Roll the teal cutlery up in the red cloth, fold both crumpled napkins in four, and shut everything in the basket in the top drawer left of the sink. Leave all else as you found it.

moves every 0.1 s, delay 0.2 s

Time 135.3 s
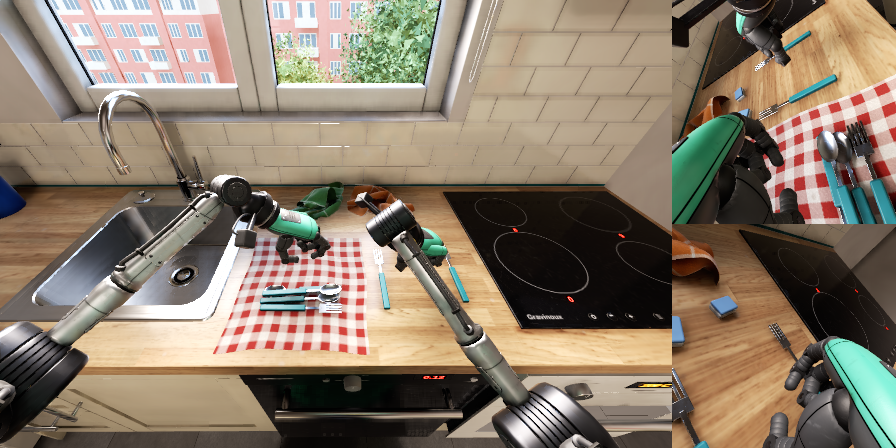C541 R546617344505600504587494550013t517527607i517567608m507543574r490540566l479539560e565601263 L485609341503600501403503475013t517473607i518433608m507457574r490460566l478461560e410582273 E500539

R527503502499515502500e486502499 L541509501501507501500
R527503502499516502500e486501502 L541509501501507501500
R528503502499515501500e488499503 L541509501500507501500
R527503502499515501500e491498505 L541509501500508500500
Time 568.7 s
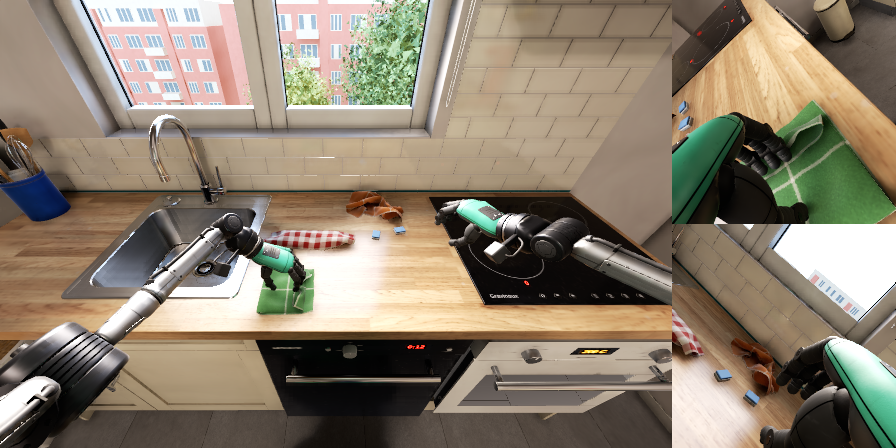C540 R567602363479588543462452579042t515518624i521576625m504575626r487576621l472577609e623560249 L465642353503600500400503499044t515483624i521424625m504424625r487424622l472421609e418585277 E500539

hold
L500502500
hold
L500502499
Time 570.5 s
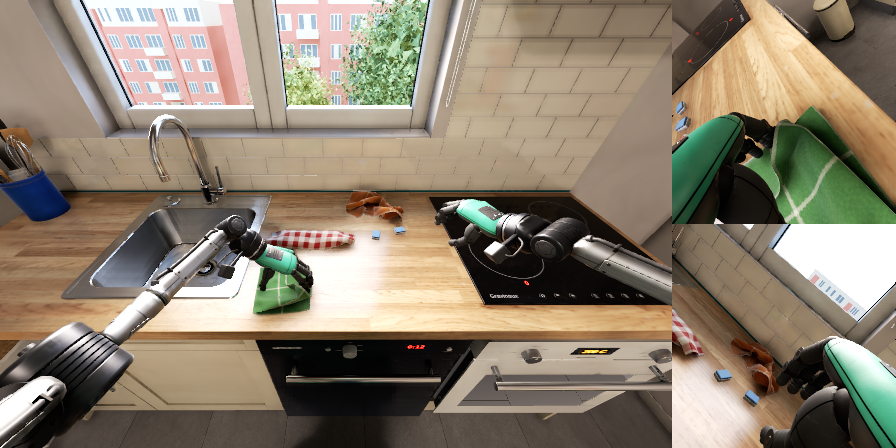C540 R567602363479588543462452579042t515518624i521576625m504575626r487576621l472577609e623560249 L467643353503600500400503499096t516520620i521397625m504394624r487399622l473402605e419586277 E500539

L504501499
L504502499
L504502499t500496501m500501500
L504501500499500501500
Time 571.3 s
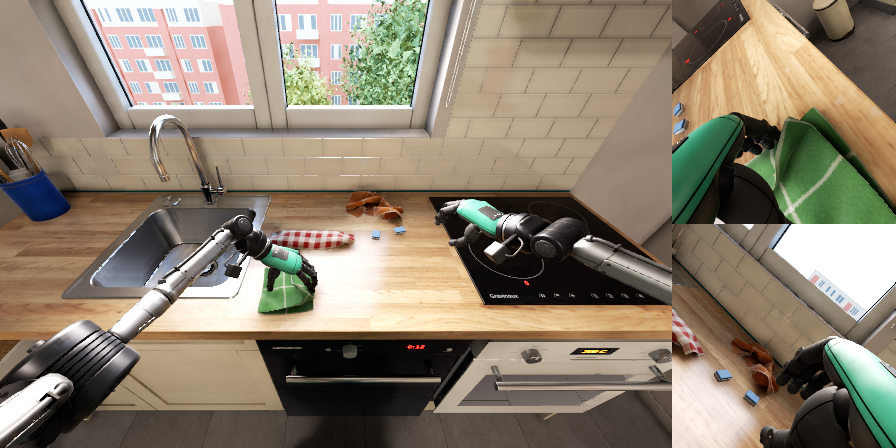C540 R567602363479588543462452579042t515518624i521576625m504575626r487576621l472577609e623560249 L470643353502600500400502499096t515511623i521396625m504396625r487395622l472397603e421586278 E500539

L504501499
L503502500
L503501500
L503501500
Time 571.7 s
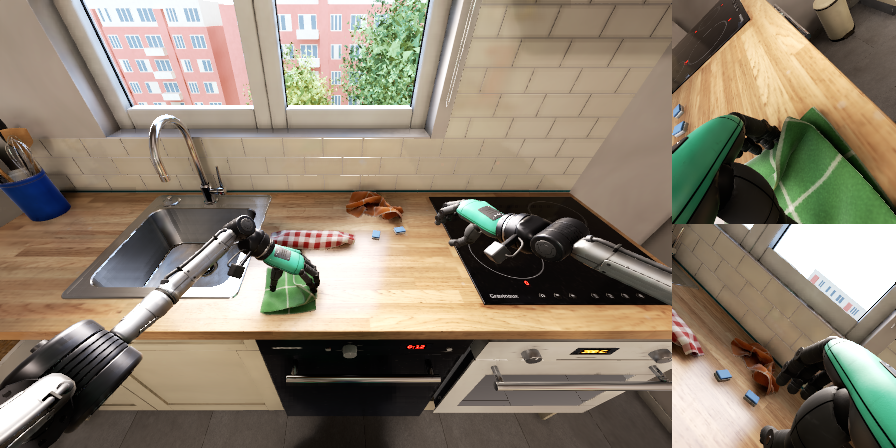C540 R567602363479588543462452579042t515518624i521576625m504575626r487576621l472577609e623560249 L471643353502600500400502499096t515510624i521396625m504396625r487395622l472397603e422586278 E500539

hold
Lt501498500
hold
hold
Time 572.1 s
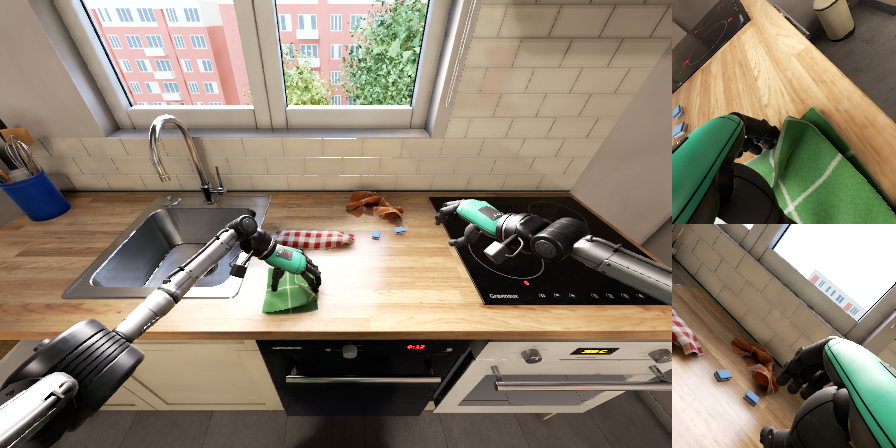C540 R567602363479588543462452579042t515518624i521576625m504575626r487576621l472577609e623560249 L472643353502600500400502499096t515510624i521396625m504396625r487395622l472397603e422586278 E500539

hold
Lt500497500m499499500
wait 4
Lt501498501
hold
Lm501501500
hold
hold
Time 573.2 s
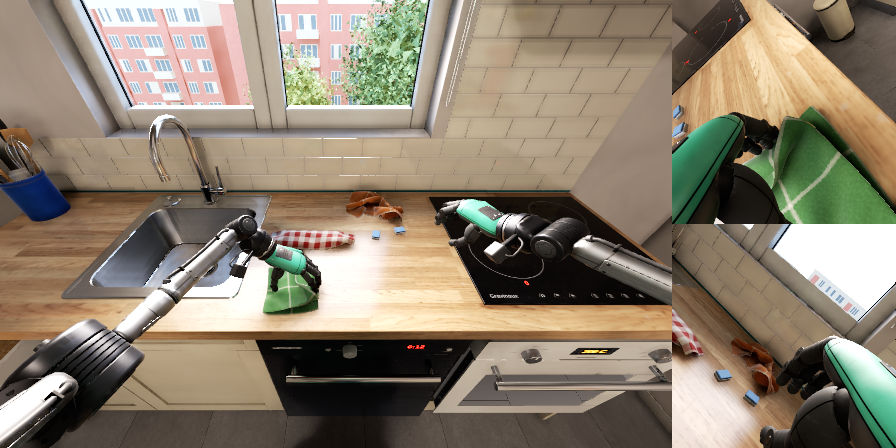C540 R567602363479588543462452579042t515518624i521576625m504575626r487576621l472577609e623560249 L472643353502600500400502499096t515508623i521396625m503395625r487395622l472397603e422586278 E500539

hold
hold
hold
Lt500499500
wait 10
Lt500499500
hold
hold
Lm499500500
hold
hold
hold
hold
Lm500501501
Lm501501501
hold
hold
hold
hold
hold
hold
Lm500500499
hold
hold
hold
L500500500
L501499500
L503497501
L505495501
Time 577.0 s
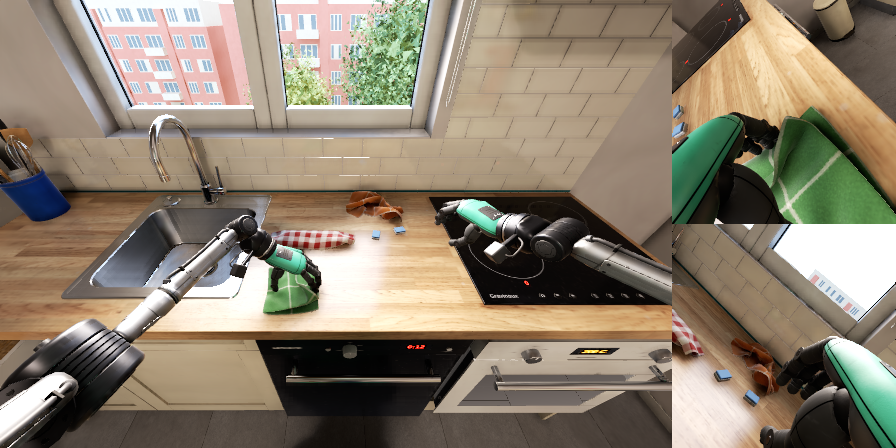C540 R567602363479588543462452579042t515518624i521576625m504575626r487576621l472577609e623560249 L472643353502600499400502499096t515507623i521396625m504396625r487395622l472397603e422586278 E500539

L507494501t500501500
L508493501t500503500
L509491501t500504500
L509490501
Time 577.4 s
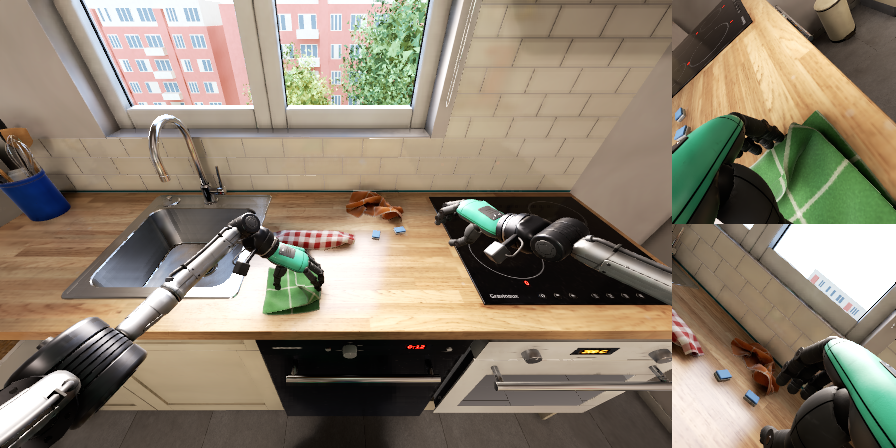C540 R567602363479588543462452579042t515518624i521576625m504575626r487576621l472577609e623560249 L474642354502600499400502499096t515507623i521396625m504396625r487395622l472397603e423586279 E500539

L507487501500501498500t500501500
L504484501500501495500
L501481500501500493500
L499480500500500493500
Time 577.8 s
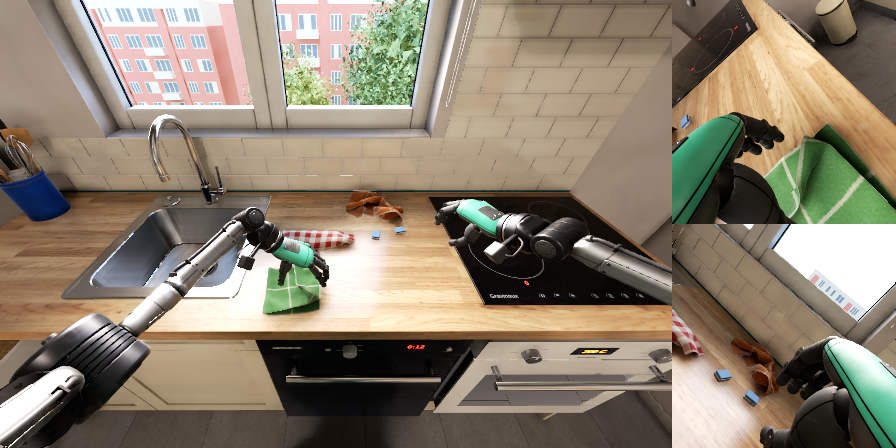C540 R567602363479588543462452579042t515518624i521576625m504575626r487576621l472577609e623560249 L478637354504600499400504500096t515511623i521396625m504396625r487395622l472397603e424585280 E500539

L499483500500500494500
L500487500500500496500
L500494499
hold
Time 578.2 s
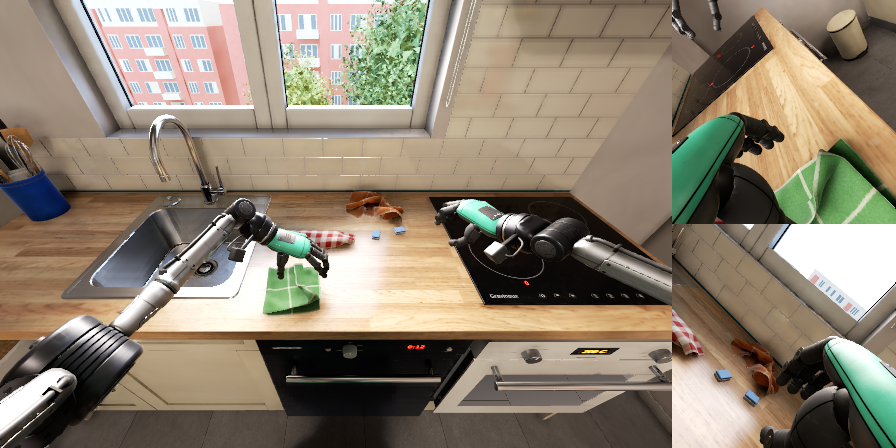C540 R567602363479588543462452579042t515518624i521576625m504575626r487576621l472577609e623560249 L478630354513599500401513500096t515510623i521396625m504396625r487395621l472397603e422585279 E500539

hold
hold
L501502499500499497500
L502504498500497494500
L503508496500495491500
